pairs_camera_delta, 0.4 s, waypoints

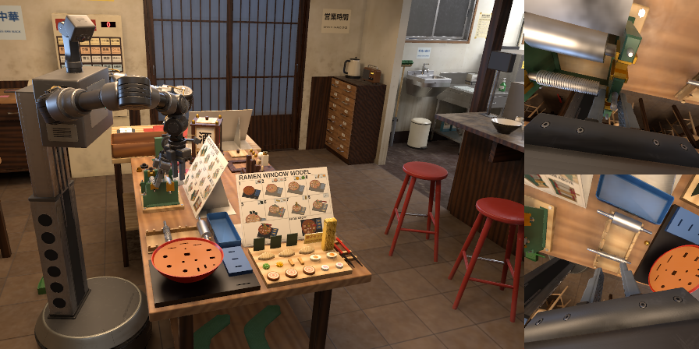R -332 5 1694, -4 93 37, 78 26 -57, 30. L -487 42 1972, -36 90 26, 30 37 -88, 22. Base. Camera 941, 4 -92 -38

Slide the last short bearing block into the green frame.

R: position x=+0 y=+0 z=+0 | L: position x=+1 y=+0 z=+0 rotation rx=+0.1 ry=+0.0 rz=-0.1 grip=+15 | base forward=+0 left=+0 turn_left=+0.0
